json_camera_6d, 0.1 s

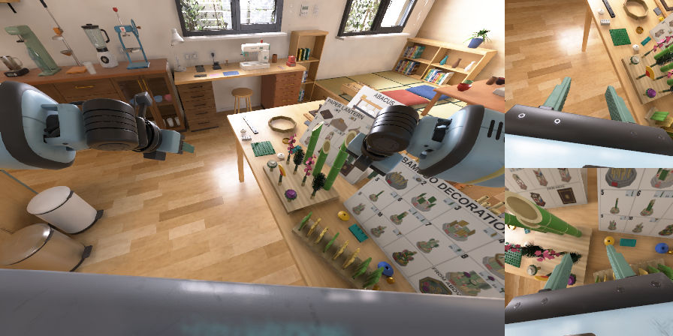R 336 -1 522, 28 36 89, 63 63 -45, 60. L -212 -59 493, 12 5 99, 98 13 -13, 60. Base. Head 3 45. Camera 670, 0 -70 -71
{"right": {"position": [0.336, -0.001, 0.522], "rotation": [0.723, -0.689, 0.051, 0.632, 0.628, -0.454], "gripper": 0.060}, "left": {"position": [-0.212, -0.059, 0.493], "rotation": [0.133, -0.990, 0.036, 0.984, 0.128, -0.126], "gripper": 0.060}, "base": [0.000, 0.000, 0.000], "head": [0.051, 0.791]}

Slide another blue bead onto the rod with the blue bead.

{"right": {"position": [0.356, 0.010, 0.533], "rotation": [0.851, -0.525, -0.021, 0.426, 0.711, -0.559], "gripper": 0.060}, "left": {"position": [-0.212, -0.059, 0.493], "rotation": [0.133, -0.990, 0.036, 0.984, 0.128, -0.126], "gripper": 0.060}, "base": [0.000, 0.000, 0.000], "head": [0.052, 0.788]}
